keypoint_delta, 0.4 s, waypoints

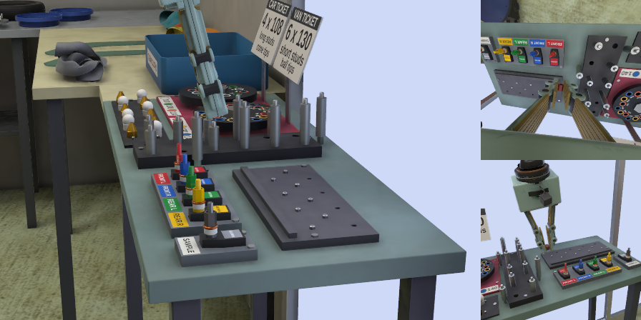R -43 285 1241, 26 96 -11, -11 14 98, 14. Camera 1208, 0 29 96, 100 0 0

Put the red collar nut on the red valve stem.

R420520487578452482553475452
